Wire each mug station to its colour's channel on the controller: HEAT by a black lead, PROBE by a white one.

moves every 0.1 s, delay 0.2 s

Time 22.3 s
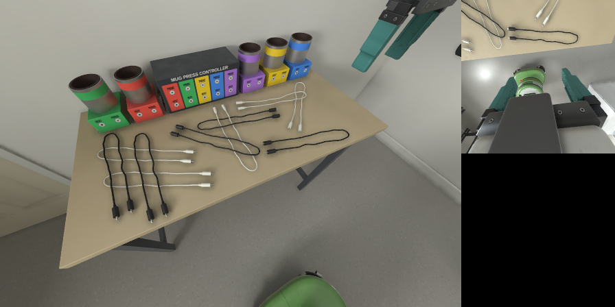C556 R574540331500600500589500546094e634498271 E472557

hold
R500501501
R498506505502501500500
R494516512504503499500e498503506
R490526519507505499500e496503509
R485535525509506499500e494505513
R480541528511505500500e493507516
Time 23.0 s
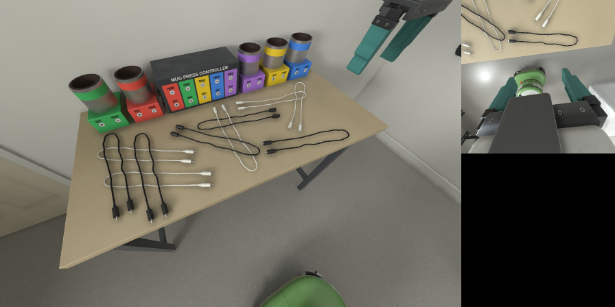C556 R572545334501600504590498543094e633499273 E472557

R475546527512504501500e492511519
R471549523513502503500e492511518
R466550516512499505500e492511517
R463547508511496506500e492510516
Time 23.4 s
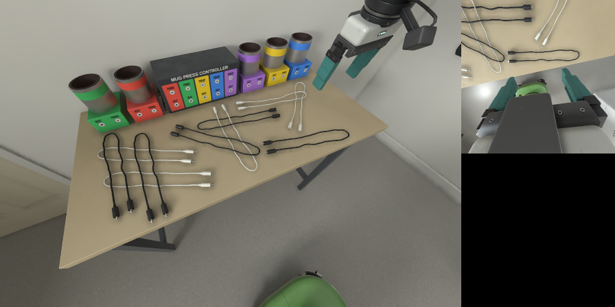C556 R564563345501598519593492536094e629502281 E472557

R463542500508495507500e492510515
R465536494506494508500e493509512
R470528491504494508500e494507509
R477520490502495506500e496505507
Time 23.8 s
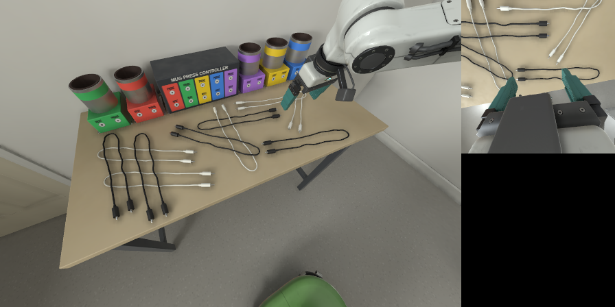C556 R549581348492595531592495540094e626506287 E472557

R486512492501497504500e498504504
R494505496
R499501499
hold
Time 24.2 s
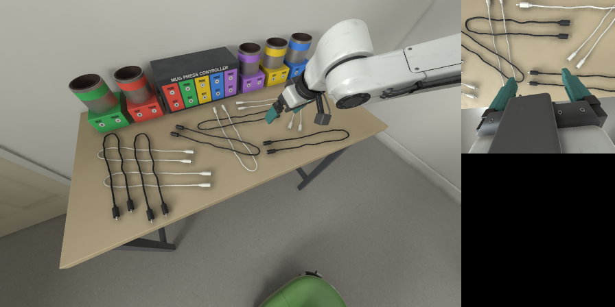C556 R541589345483593533589500545094e624508289 E472557

R500500500
hold
B501501500
B506503498
B513506496
B521510494
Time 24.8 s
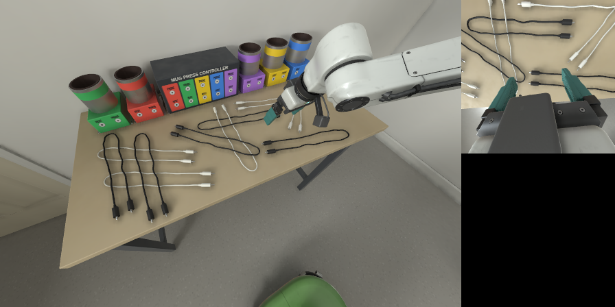C556 R541589345483593533589500545094e624508290 E472557

B527514492
B531516490
B535517489
B537519488
